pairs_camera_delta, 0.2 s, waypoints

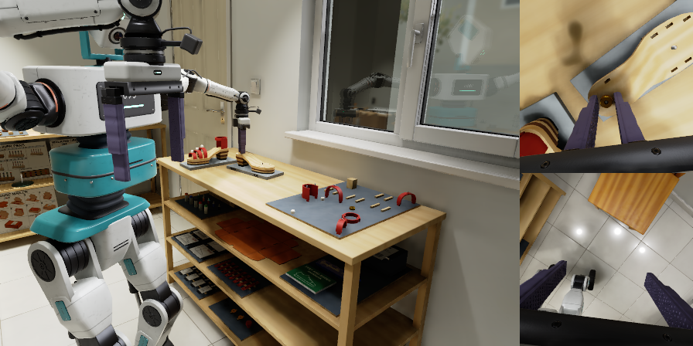R -186 -17 603, -1 96 28, -41 25 -88, 128. L -90 -114 1746, -1 96 28, 32 27 -91, 26. Base. Camera 472, 1 -96 -28

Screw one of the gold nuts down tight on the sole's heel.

R: position x=+1 y=+0 z=+0 | L: position x=-1 y=-1 z=+0 rotation rx=+0.3 ry=-26.5 rz=-7.7 | base forward=+0 left=+0 turn_left=+0.0
